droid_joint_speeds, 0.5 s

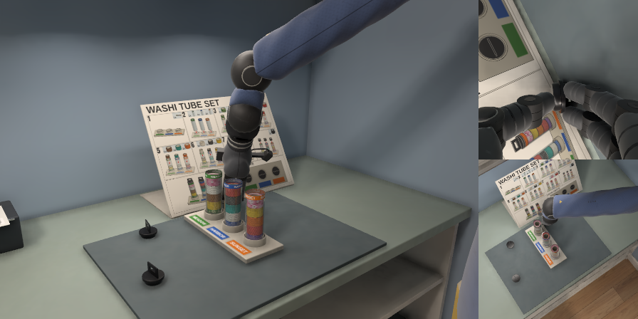R joints 89 21 -124 79 -47 -23 -7, 979 -152 44, 48 -11 -87, -79 38 -48, 8, tips 0 -15 176, 15 15 178, -15 16 178. Torso joints 844. Base. Camera 80 304 442, 84 -45 -29, -47 -88 1

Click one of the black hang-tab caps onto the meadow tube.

[0.03, 0.05, 0.03, 0.04, -0.01, 0.03, 0.01, 1.00, 0.000, 0.000, 0.000, 0.000, 0.000, 0.000, 0.000, 0.000, 0.000, 0.000, 0.000, 0.000, 0.000]
